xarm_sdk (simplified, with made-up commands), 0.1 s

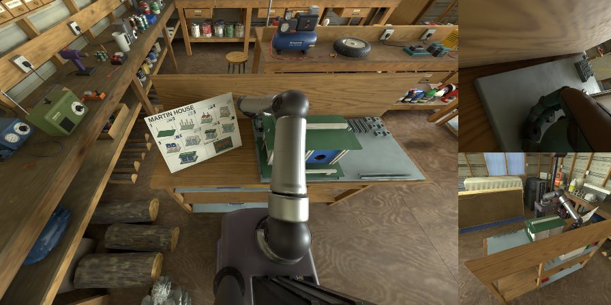R 658 -40 30, -24 -13 -96, 47 -88 0, 22, tips 15 28 124, 24 65 125, 6 65 126, -10 40 63, -21 39 57. Base. Head 0 56. Camera 14 154 728, 56 0 -83, 0 -100 0
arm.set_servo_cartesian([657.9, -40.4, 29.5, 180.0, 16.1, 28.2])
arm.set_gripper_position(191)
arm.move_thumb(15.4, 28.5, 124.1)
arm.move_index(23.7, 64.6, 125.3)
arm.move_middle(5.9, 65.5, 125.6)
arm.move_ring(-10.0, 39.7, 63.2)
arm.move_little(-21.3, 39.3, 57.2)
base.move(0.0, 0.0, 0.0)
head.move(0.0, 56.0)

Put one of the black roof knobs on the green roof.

arm.set_servo_cartesian([657.9, -40.9, 33.7, 180.0, 16.1, 28.2])
arm.set_gripper_position(58)
arm.move_thumb(15.4, 39.5, 121.1)
arm.move_index(22.8, 57.8, 123.4)
arm.move_middle(6.1, 59.4, 123.4)
arm.move_ring(-10.0, 39.7, 60.2)
arm.move_little(-20.3, 40.3, 55.2)
base.move(-0.1, 0.0, 0.0)
